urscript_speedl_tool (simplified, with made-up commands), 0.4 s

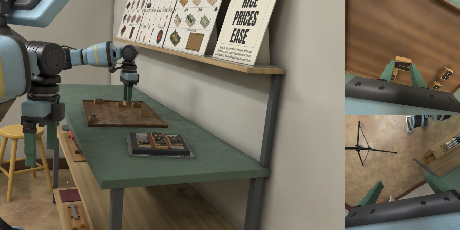R -267 292 828, 0 100 0, 5 0 100, 110. L -177 328 1736, 0 100 1, -40 -1 92, 41. Base. Camera 410, 2 22 98, 100 -8 0

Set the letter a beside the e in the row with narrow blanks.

right: speedl(in_tool([0.000, 0.000, 0.000, 0.00, 0.00, 0.00]), a=5)
right: rq_move(0)
left: speedl(in_tool([0.060, -0.287, -0.001, 0.00, 0.01, -0.84]), a=5)
left: rq_move(183)
set_base([0.000, 0.000, 0.000])
